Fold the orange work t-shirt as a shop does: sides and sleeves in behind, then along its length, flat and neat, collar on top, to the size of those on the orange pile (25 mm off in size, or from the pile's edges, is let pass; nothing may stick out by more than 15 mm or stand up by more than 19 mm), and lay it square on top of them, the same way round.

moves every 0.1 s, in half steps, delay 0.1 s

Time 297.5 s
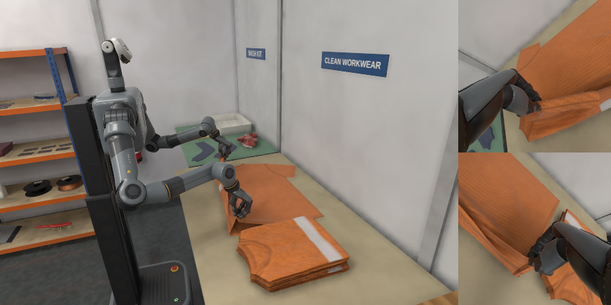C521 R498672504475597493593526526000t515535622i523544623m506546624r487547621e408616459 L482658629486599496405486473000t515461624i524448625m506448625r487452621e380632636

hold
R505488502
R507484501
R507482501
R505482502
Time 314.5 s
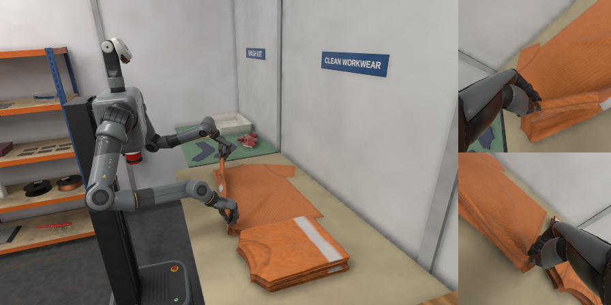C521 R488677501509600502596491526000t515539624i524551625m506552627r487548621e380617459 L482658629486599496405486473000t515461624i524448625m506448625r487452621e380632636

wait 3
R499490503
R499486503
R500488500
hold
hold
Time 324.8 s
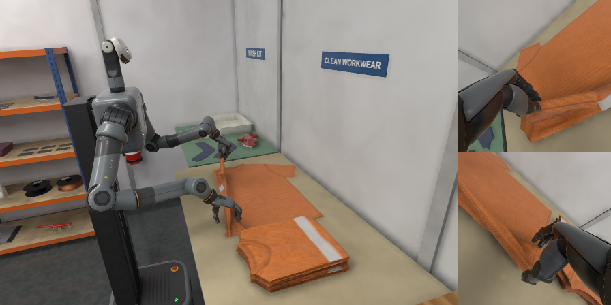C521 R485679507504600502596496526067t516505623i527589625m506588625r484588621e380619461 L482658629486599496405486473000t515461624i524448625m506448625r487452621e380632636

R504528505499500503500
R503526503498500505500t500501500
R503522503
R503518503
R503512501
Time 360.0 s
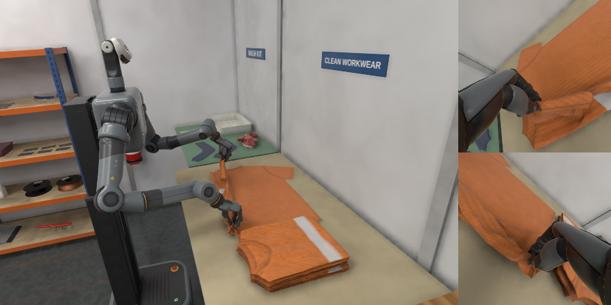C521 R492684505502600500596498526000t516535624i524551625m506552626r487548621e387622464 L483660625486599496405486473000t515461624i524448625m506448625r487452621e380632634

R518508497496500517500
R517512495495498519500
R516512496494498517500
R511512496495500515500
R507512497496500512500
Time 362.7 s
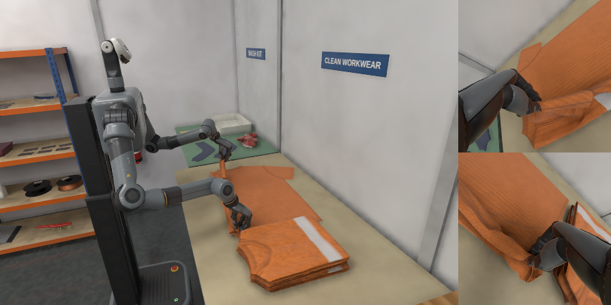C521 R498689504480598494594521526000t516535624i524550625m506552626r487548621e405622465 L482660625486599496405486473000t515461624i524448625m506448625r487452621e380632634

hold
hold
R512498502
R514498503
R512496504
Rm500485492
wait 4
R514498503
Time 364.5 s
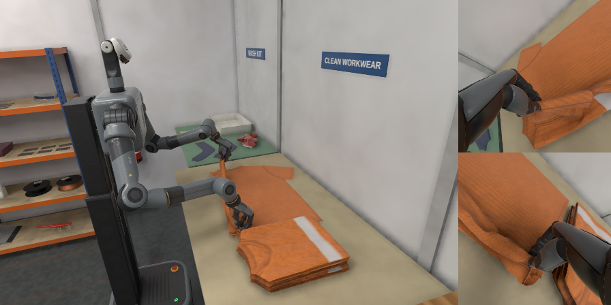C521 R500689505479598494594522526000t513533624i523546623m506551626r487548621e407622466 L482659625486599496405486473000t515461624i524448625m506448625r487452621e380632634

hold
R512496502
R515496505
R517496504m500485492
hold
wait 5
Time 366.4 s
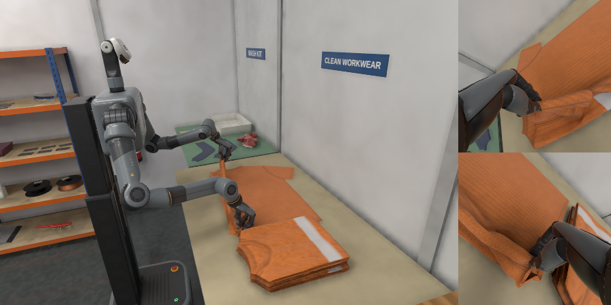C521 R501689505479598494594522526000t511533624i523544623m506550625r487548621e408622467 L482659625486599496405486473000t515461624i524448625m506448625r487452621e380632634

R524492506
R522492506
hold
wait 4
R522492506
R527492508
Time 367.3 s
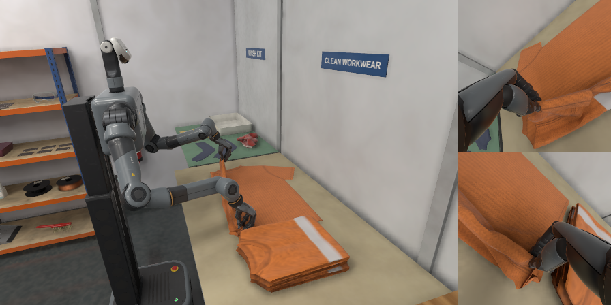C521 R502690505479597494594522526000t511532624i523543622m506549625r487548621e410622468 L482659625487599496405486473000t515461624i524448625m506448625r487452621e380632634

hold
Ri499483490
hold
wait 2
R525488507
R529488508
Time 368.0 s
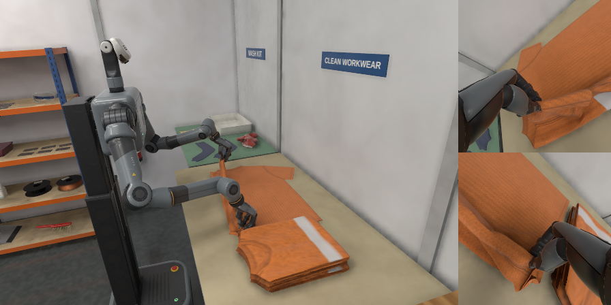C521 R503690506478597494594522526000t511532624i523542622m506549625r487548621e410622468 L482659625487599496405486473000t515461624i524448625m506448625r487452621e380632634

R527488508
Rt512547477
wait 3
Rm500487493
R525488507
R527488508
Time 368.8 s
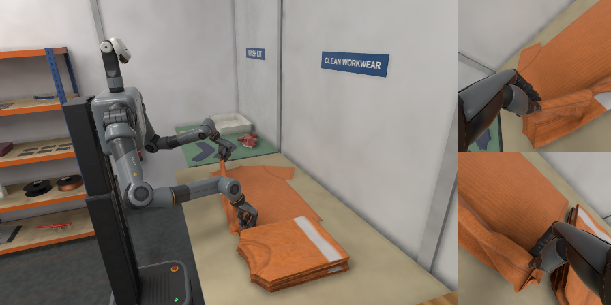C521 R504690506478597494594522525000t510531625i523541621m506548625r487548621e412622469 L482659625487599496405486473000t515461624i524448625m506448625r487452621e380632634

R529488508i499485491m500488492
hold
R523488508
hold
hold
hold
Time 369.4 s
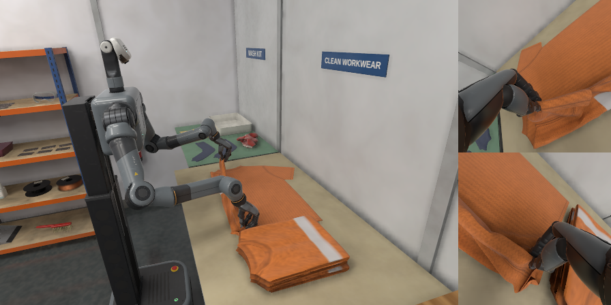C521 R505689506478597494594522525000t510531625i523541621m506548625r487548621e413622469 L482659625487599496405486473000t515461624i524448625m506448625r487452621e380632634

hold
R525486509
R530486510
hold
hold
hold
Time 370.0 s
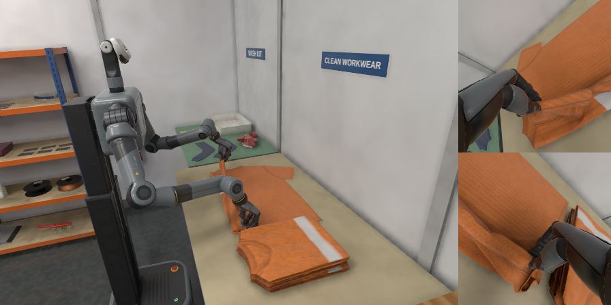C521 R506689507478597494594523525000t510531625i523541621m506548625r487548621e414622470 L482659625487599496405486473000t515461624i524448625m506448625r487452621e380632634

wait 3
R510484504503498492500 L496504500500500500500
R496482500504498490500 L487504499501500497500
R483480496505498485500 L478504498500500496500
R475478491504500483500 L473506496500500496500
R468480489505500485500 L470504495502500495500
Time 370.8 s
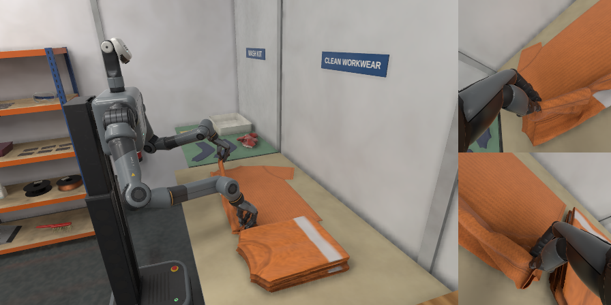C521 R504687506484599496595516527000t510532625i523541621m506548625r487548621e408622467 L479660625488599497404488473000t515461624i524448625m506448625r487452621e376633634

R463482489504498488500 L472504494502500495500
R465484488502500488500 L474504495500500496500
R470488489503500490500 L479502496
R483494494
L497502499500502500500
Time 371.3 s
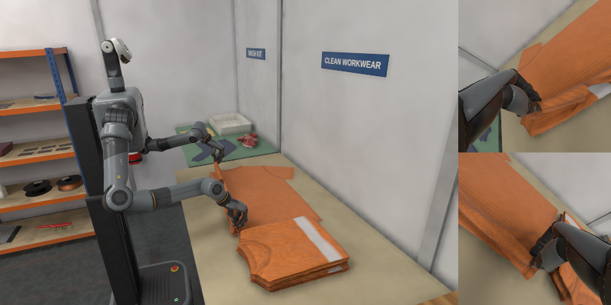C521 R495683504496600499596504527000t510534624i523542622m506550626r487548621e393621462 L472661624493600498404492473000t515461624i524448625m506448625r487452621e367633633

hold
L500500500500500500500
hold
L498500501
L499500503
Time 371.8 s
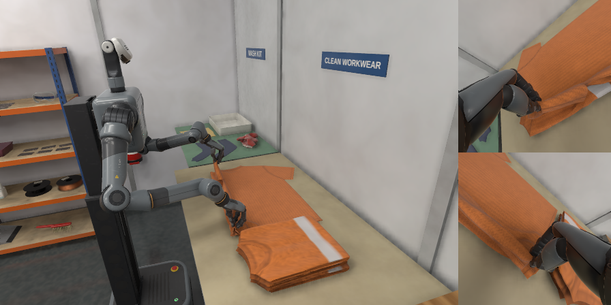C521 R494683503496600499596504527000t510534624i523542622m506550626r487548621e392621462 L472661623493600498404493474000t515461624i524448625m506448625r487452621e366633633

R501500502
hold
hold
R502500499 L503500501 B499500500
R504498500 L504500500 B497500500
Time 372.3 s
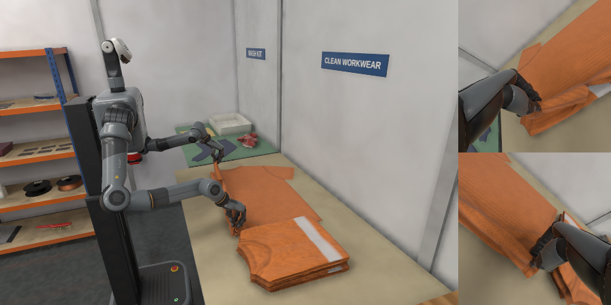C521 R495683504496600499596504527000t510534624i523542622m506550626r487548621e392621462 L472661624493600498404492474000t515461624i524448625m506448625r487452621e366633634

R507498501 L507500501 B496500500
R510500503 L510498503 B495500500
R512500504 L514498503 B493500500
R515498505 L516500502 B492500500
R517498504 L517500504 B491500500
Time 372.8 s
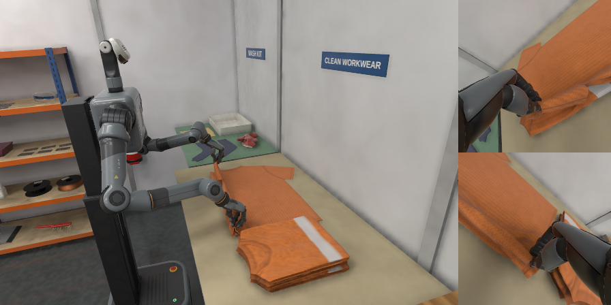C521 R495683503496600499596504527000t510534624i523542622m506550626r487548621e392621462 L472661624493600498404492474000t515461624i524448625m506448625r487452621e366633633

R519500503 L519498505 B490500500
R522500506 L522498506 B488500500
R524498506 L522500506 B487500500
R526498505 L524500506 B487500500
R526498507 L526500505i498524487 B486500500
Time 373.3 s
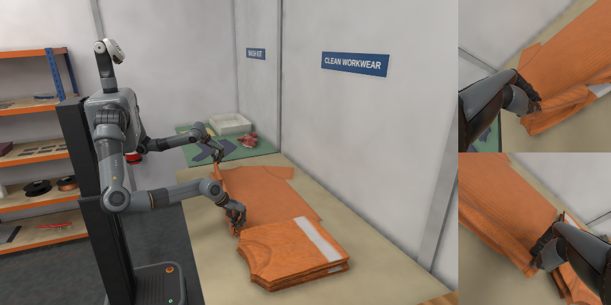C521 R495683503496600499596504527000t510534624i523542622m506550626r487548621e392622463 L472661624493600498404492474000t515461624i524448625m506448625r487452621e366633632

R529500508 L530498505 B485500500
R529500508 L530500505 B485500500
R529498508 L529500508 B484500500
R531498507 L529500508 B484500500
R531498507 L531498507t508458477 B484500500
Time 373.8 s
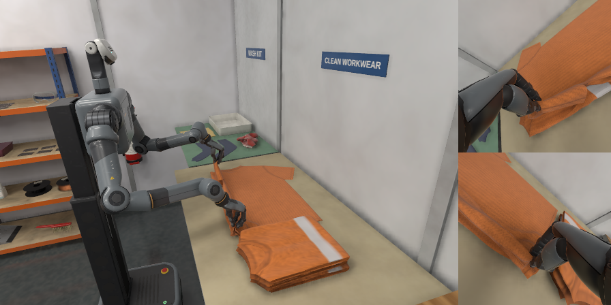C521 R494683503496600499596504527000t510534624i523542622m506550626r487548621e391623464 L472661623493600498404492474000t515461624i524447625m506448625r487452621e365632631

R531498507 L533498508 B483500500
R532500509 L532500509502500499500 B483500500
R532498509 L531500507 B483500500
R531498507 L530498505 B484500500
R531500507 L530500505 B484500500
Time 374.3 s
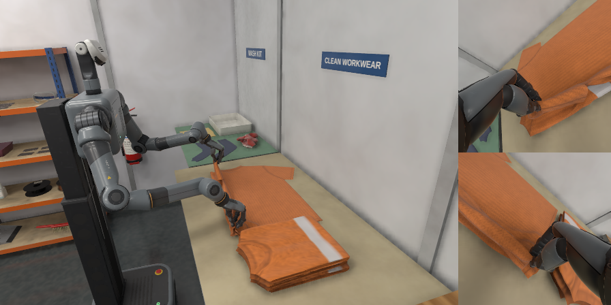C521 R494683503496600499596504527000t510534624i523542622m506550626r487548621e391622465 L472661624493600498404493473000t515461624i524447625m506448625r487452621e365630629

R529500508 L529500508 B485500500
R528498506 L529500508 B485500500
R526498507 L526500507 B486500500
R524498506 L526498505 B486500500
R524498506 L524498506 B487500500
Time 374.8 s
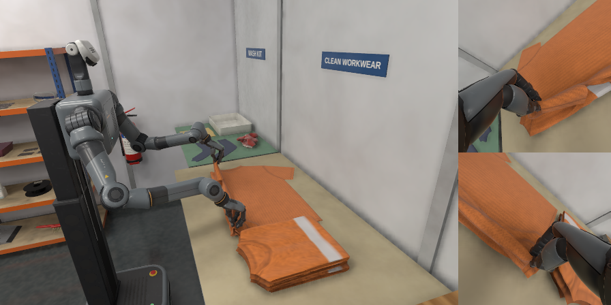C521 R494683503496600499596504527000t510534624i523542622m506550626r487548621e390621468 L472661623493600498404493474000t515461624i524447625m506448625r487452621e364627627

R522500506 L521500504 B488500500
R519500505 L519500505 B490500500
R519500505 L517500506 B491500499
R517500504 L517500504 B492500499
R512498504 L513500501 B493500500
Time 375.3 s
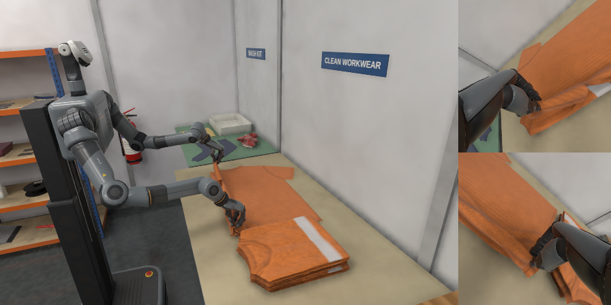C521 R494683503496600499596504527000t510534624i523542622m506550626r487548621e389620470 L471661623493600498404493473000t515461624i524447625m506448625r487452621e363625626

R509498501 L509500501 B494500500
R507500501 L507500501 B496500500
R505500502 L505500502 B497500500
hold
hold
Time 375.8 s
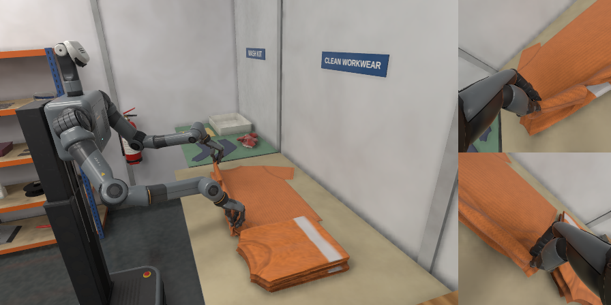C521 R494683503496600499596504527000t510534624i523542622m506550626r487548621e389620470 L471661623493600498404493474000t515461624i524447625m506448625r487452621e363624625

hold
hold
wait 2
R495498498501500497500 L486500497
R490498497 L472502494
R486498497500500496500 L462502492501500497500
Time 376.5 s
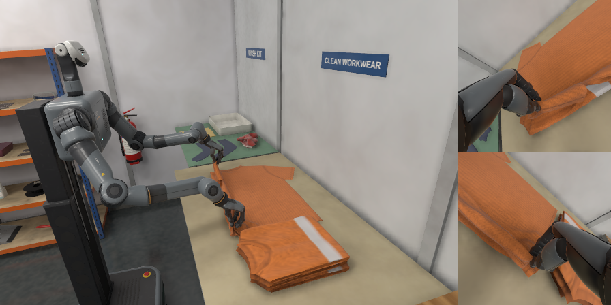C521 R493683503497600500596503527000t510534624i523542622m506550626r487548621e388620470 L470661623493600498404493473000t515461624i524447625m506448625r487452621e361625625

R481498497502500495500 L456504492
R479500496502500495500 L451506492499500498500
R480502493501500493500 L449510490499500498500
R480502493501500493500 L448514489
R479502496501500493500 L445516487501500497500
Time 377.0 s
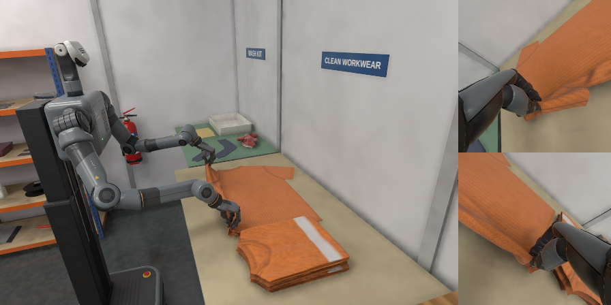C521 R489683502502600501596498527000t510534624i523542622m506551626r487548621e381622467 L458663621495600499404495473000t515461624i524447625m506448625r487452621e349630625

R478504494501500493500 L444520488
R476506494503500492500 L444522488
R476508494503500492500 L447524487499500498500
R479508496501500493500 L449528486501500497500
R481508497501500493500 L452530487501500497500
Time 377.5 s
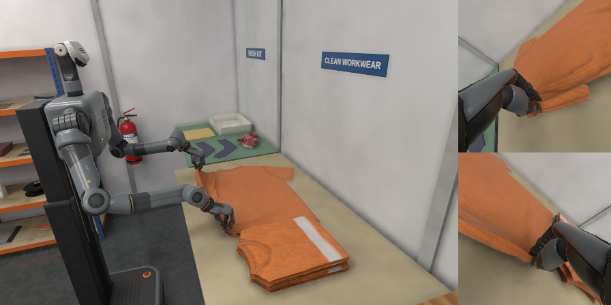C521 R483684500509600503596491527000t509535624i523542622m506551626r487548621e373624464 L443668617498600499404497473000t515461624i524447625m506448625r487452621e333633623

R481510495501502493500 L455530490
R483510496502502495500 L460530490
R486510497502500495500 L465528493499500498500
R488510496 L469524493
R488510498501500497500 L474520493
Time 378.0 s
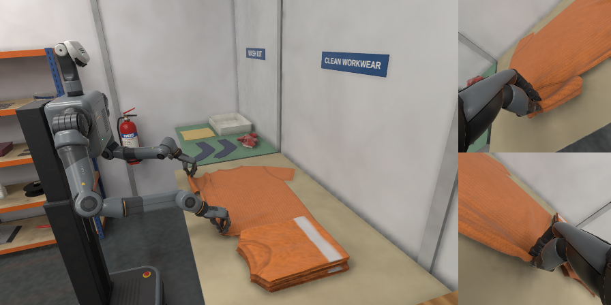C521 R479687500516599504595484526000t509535624i523543622m506552626r487548621e365626464 L431677614500600500404500473000t515461624i524447625m506448625r487452621e318634621

R491506499 L485512495502500499500
hold
R496500500500500500500
hold
hold
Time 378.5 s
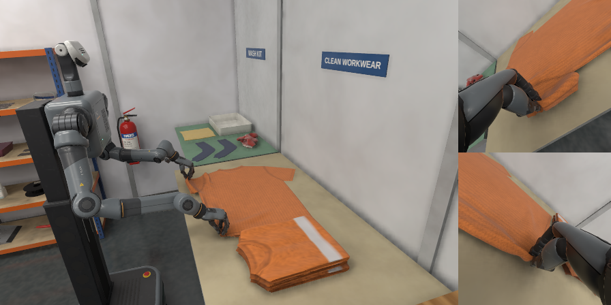C521 R478688499517598505595482526000t509536624i523543622m506552626r487548621e364627465 L429680614500600500404500473000t515461624i524447625m506448625r487452621e316634620

hold
hold
R497500499 L498498501
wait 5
R493500499
R488500498 L496500500
R486500497 L494500500
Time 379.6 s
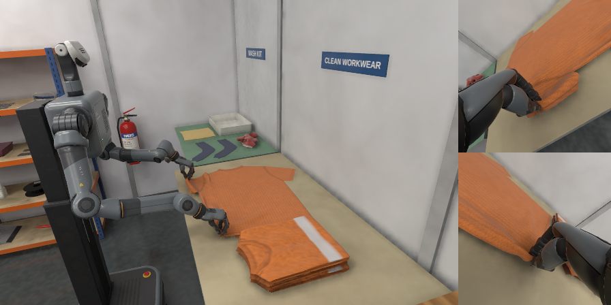C521 R478688499517598505595482526000t509536624i523543622m506552626r487548621e364627465 L429680614500600500404500473000t515461624i524447625m506448625r487452621e316634620

R484500498 L492500501
R482502499t513542478
R482502499 L494498500
R481500497 L492498501
R479500496
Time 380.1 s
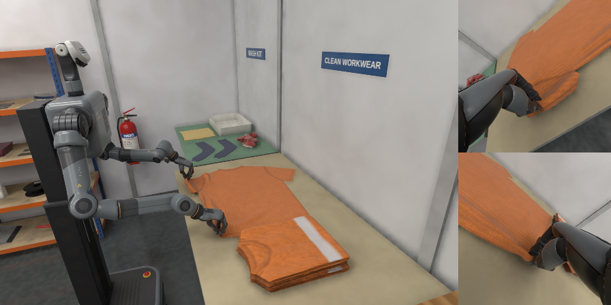C521 R475688499518598505595481527000t509538623i523544623m506554627r487548621e361627464 L427680614500600500404500473000t515461624i524447625m506448625r487452621e314633620

R477502496 L494498500
R477502496 L492498501
R476502494 L491498499
R474500495 L491498499
R474500493m500478489 L491498499
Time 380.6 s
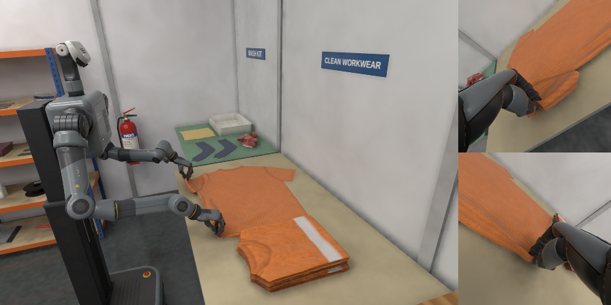C521 R473689499518598505594481527000t508541622i523545623m506557628r487548621e359627464 L426680614500600500404500473000t515461624i524447625m506448625r487452621e314633620

R471502492t514536480 L491498499
R469502493 L489498500
R470502495 L489498500
R472502494
hold
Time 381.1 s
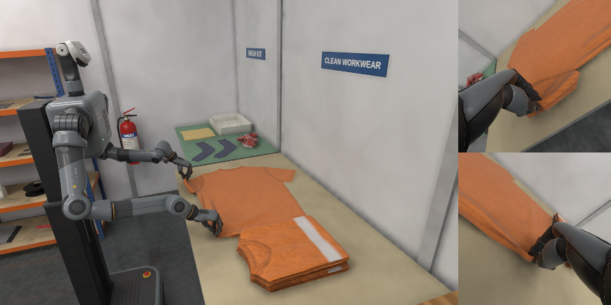C521 R470689499519598506594481527000t507543622i523546623m506559628r487548621e356627463 L425680614500600500404500473000t515461624i524447625m506448625r487452621e312633620

R481502495 L494498500
R483502496
L494496500
L494496500
L494496500
L491496499
L491494499
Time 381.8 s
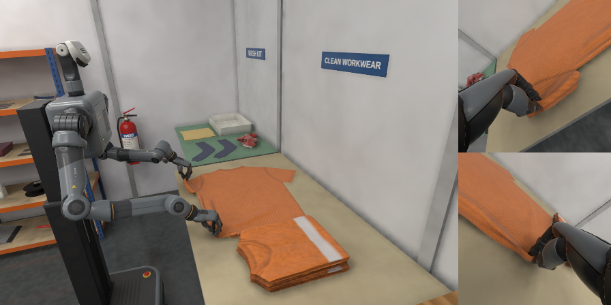C521 R470689499518598506594481527000t507543622i523546623m506559628r487548621e355627463 L425680614500600500404500473000t515461624i524447625m506448625r487452621e312633620

hold
hold
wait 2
R479502496
R474502495 L494496500
R472502494
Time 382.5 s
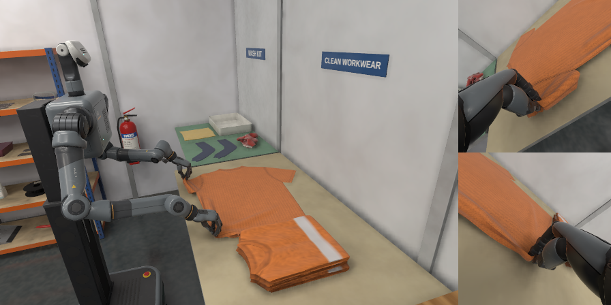C521 R469689499518598505594481527000t507543622i523546623m506559628r487548621e355627463 L425680614500600500404500473000t515460624i524447625m506448625r487452621e312633620

R472500494
R473500496
R473502496 L494498500
R473502496
R470502495
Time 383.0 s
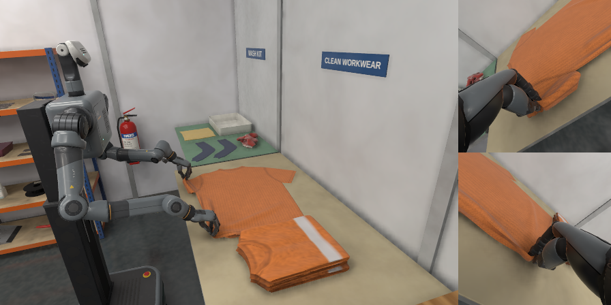C521 R467689499519598505594481527000t507543622i523546623m506559628r487548621e353627463 L425680615500600500404500473000t515460624i524447625m506448625r487452621e312633621

R470502495 L494496500
R473502496
R473502496
R471502497
R473502496
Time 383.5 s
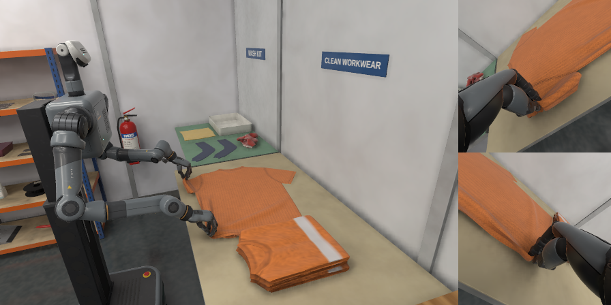C521 R465689499519598505594481527000t507543622i523546623m506559628r487548621e350627462 L425680615500600500404500473000t515460624i524447625m506448625r487452621e311633621

L494496500
hold
hold
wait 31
R477502496 L489498500
R473502496 L485498500
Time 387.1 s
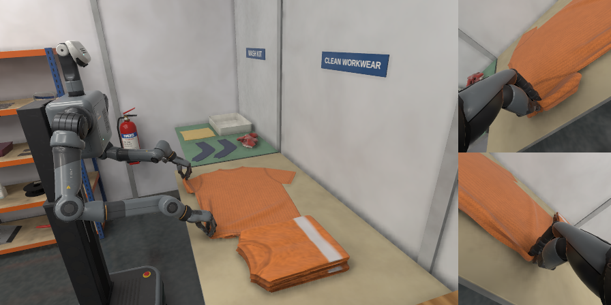C521 R464689499519598505594481527000t507543622i523546623m506559628r487548621e349627462 L424680615500600500404500473000t515460624i524447625m506448625r487452621e311633621

R470500495 L482496499e490496506
R470500495 L482496499
R470502495 L482498499
R471502497 L484498498
R471502497 L484498498
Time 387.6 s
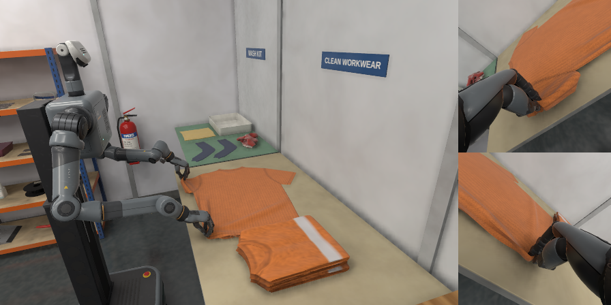C521 R461689498519598505594481527000t507543622i523546623m506559628r487548621e347627462 L421680615500600500404500473000t515460624i524447625m506448625r487452621e309632621

R470502495 L482498499
R470502495 L482498499
R470502495 L482498499
R471502497 L482498499
R471502497 L484498498
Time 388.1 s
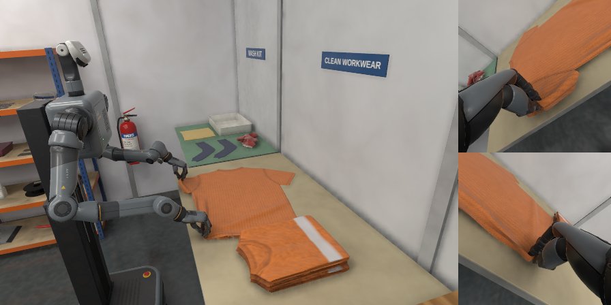C521 R458689498519598505594481527000t507543622i523546623m506559628r487548621e344626462 L418681614500600500404500473000t515460624i524447625m506448625r487452621e305631621

R470502495 L484498498
R470500495 L482498499
R470500495 L482498499
R473502496 L482498499
R473502496 L484498498
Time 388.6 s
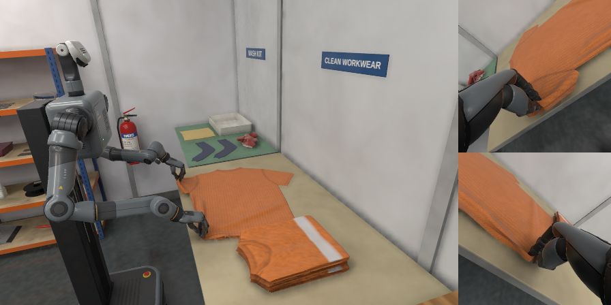C521 R455689498519598505594481527000t507543622i523546623m506559628r487548621e341626461 L415681614500600500404500474000t515460624i524447625m506448625r487452621e302630620

R470502495 L485498500
R470502495 L485498500
R471500497 L482498499
R471500497 L481498497
R470502495 L482498499
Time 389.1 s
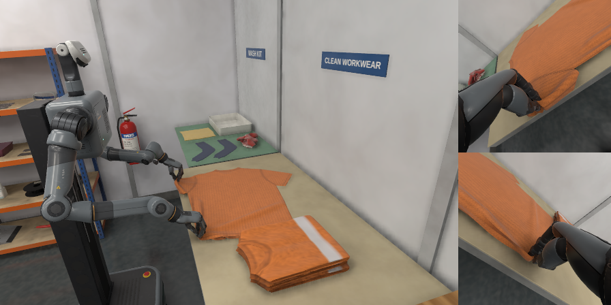C521 R453688497519598505594481527000t507543622i523546623m506559628r487548621e339626461 L412681613500600500404500474000t515460624i524447625m506448625r487452621e299630620

R470502495 L484498498
R471502497 L484498498
R471502497 L482498499
R471502497 L483498500
R470500495 L484496498
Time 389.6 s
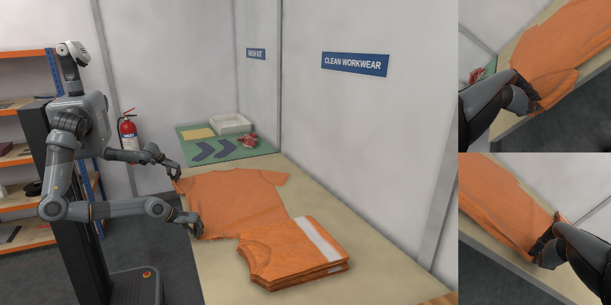C521 R450689497519598505594481527000t507543622i523546623m506559628r487548621e336625461 L409681613500600500404500474000t515460624i524447625m506448625r487452621e296628620

R470500495 L484498498
R471502497 L482498499
R471502497 L482498499
R471502497 L482498499
R471502497 L483498500
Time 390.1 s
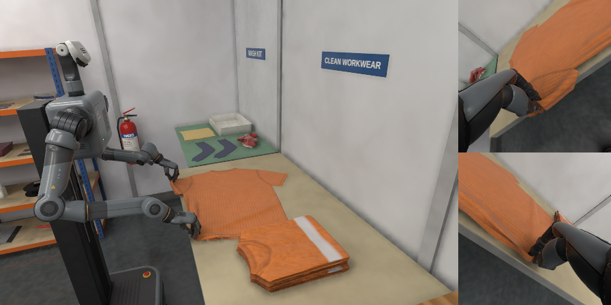C521 R447689497519598505594481527000t507543622i523546623m506559628r487548621e334624461 L406681613500600500404500474000t515460624i524447625m506448625r487452621e293627619

R471500497 L485498500
R471500497 L484498498
R470502495 L482498499
R470502495 L482498499
R471502497 L482498499
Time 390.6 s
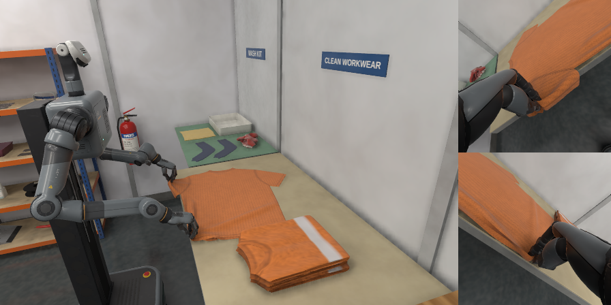C521 R444688496519598505594481527000t507543622i523546623m506559628r487548621e330624461 L402682612500600500404500474000t515460624i524447625m506448625r487452621e290625619

R471502497 L484498498
R471502497 L485500500
R471502497 L483500500
R470502495 L482498499
R470502495 L484498498
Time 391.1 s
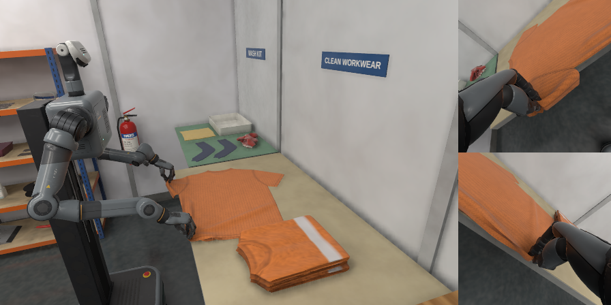C521 R442688496519598505594481527000t507543622i523546623m506559628r487548621e328623461 L400682612500600500404500474000t515460624i524447625m506448625r487452621e288624618

R471502497 L484498498
R471502497 L482498499
R471502497 L484498498
R473500496 L488498498
hold
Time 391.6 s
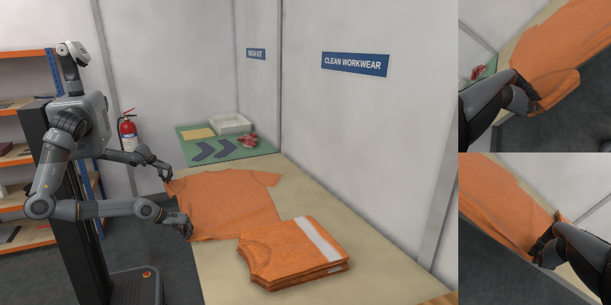C521 R439688496518598505594481527000t507543622i523546623m506559628r487548621e326622461 L397682612500600500404500474000t515460624i524447625m506448625r487452621e285623618

L494498500
R482502499
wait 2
R480502497 L491498499
R475502497 L487498499
R473502496 L484498498
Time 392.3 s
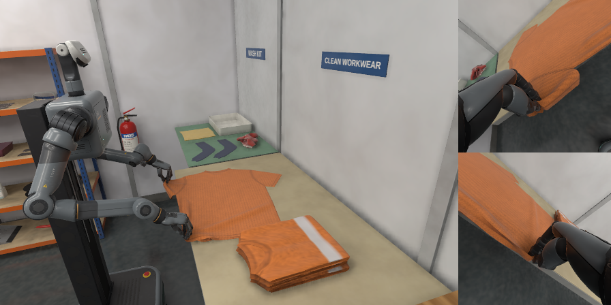C521 R439688496518598505594481527000t507543622i523546623m506559628r487548621e325622461 L396682612500600500404500474000t515460624i524447625m506448625r487452621e284622617

R470502495 L484498498
R470502495 L484498498
R471502497 L484498498
R471502497 L484500498
R471502497 L484500498
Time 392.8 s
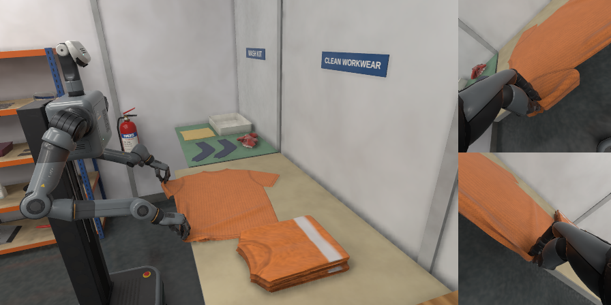C521 R436688496519598505594481527000t507543622i523546623m506559628r487548621e323621461 L393682611500600500404500474000t515460624i524447625m506448625r487452621e282621617

R470502495 L482498499
R468502496 L482498499
R471502497 L482498499
R477500496 L485498500
R477502496 L487500499
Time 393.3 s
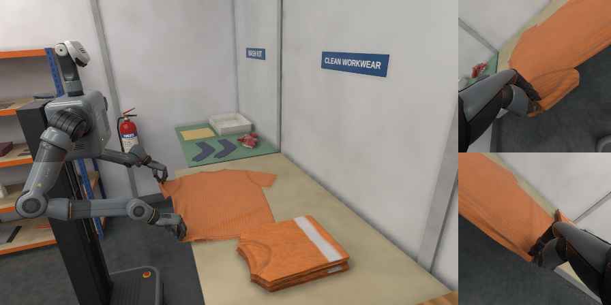C521 R432689495518598505595481527000t507543622i523545623m506559628r487548621e320620461 L389682611500600500403500474000t515460624i524447625m506448625r487452621e278618616

R475500497 L487500499
R473500496 L484500498
R471500497 L482500499499498498500
R471500497 L481498497
R471500497 L482498499500500500500
